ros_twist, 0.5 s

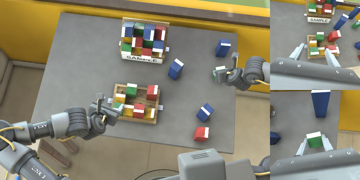R 561 -355 57, 55 -2 -84, -4 -100 0, 43. L 487 154 163, 58 -41 -70, -58 -81 0, 70. Base. Camera 60 156 1366, 36 -8 -93, -23 -97 0

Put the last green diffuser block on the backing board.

right_twist: {linear: {x: -0.014, y: 0.159, z: 0.117}, angular: {x: 0.01, y: 0.00, z: -0.13}}
right_gripper: {position: 0.027}
left_twist: {linear: {x: 0.019, y: 0.181, z: 0.004}, angular: {x: -0.02, y: -0.01, z: -0.44}}
left_gripper: {position: 0.070}
cmd_vel: {linear: {x: 0.000, y: 0.000}, angular: {z: 0.000}}
